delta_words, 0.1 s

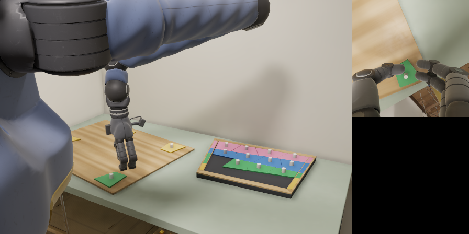R -176 544 1054, 4 100 -3, 38 -4 -93, 24, tips 0 -24 159, 15 22 160, -15 22 160. Base. Camera 600, 0 33 94, 100 0 0

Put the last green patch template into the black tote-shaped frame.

R left 33 down 1 near 7 tipaway 0 open 1t500500500i500501500m500499500 B500500500
